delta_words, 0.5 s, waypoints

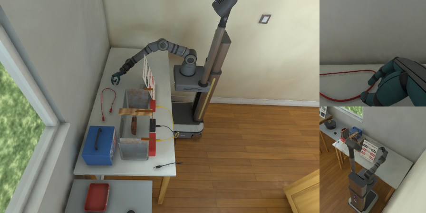R -297 1041 1116, 0 52 -85, -100 2 1, 8, tips 13 25 104, 13 55 104, 5 36 61. Base. Camera 1906, 5 76 65, 100 -7 0

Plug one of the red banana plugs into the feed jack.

R right 8 down 32 near 72 tipaway 1 ccw 6 open 4t499497501i499503501m500500502 B501500500
